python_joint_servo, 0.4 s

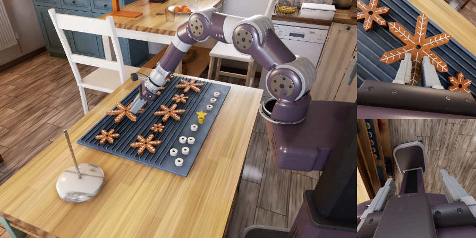R joints -21 -13 14 136 0 43 21, 257 -111 274, 0 0 -100, 0 -100 0, 94. L joints 56 56 23 67 -78 28 -61, 287 717 64, -16 59 -79, 96 28 1, 23. Torso joints 737. Base. Camera -619 405 693, 80 11 -59, 14 -99 1
right.servo_j([-0.371, -0.227, 0.245, 2.381, 0.001, 0.744, 0.371])
right.gripper.move(0.094)
left.servo_j([0.983, 0.973, 0.402, 1.175, -1.357, 0.497, -1.057])
left.gripper.move(0.023)
torso.move(0.737)
base.move(0.000, 0.000, 0.000)

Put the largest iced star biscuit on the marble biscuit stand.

left.servo_j([1.085, 0.802, 0.327, 1.330, -1.200, 0.519, -1.239])
left.gripper.move(0.020)
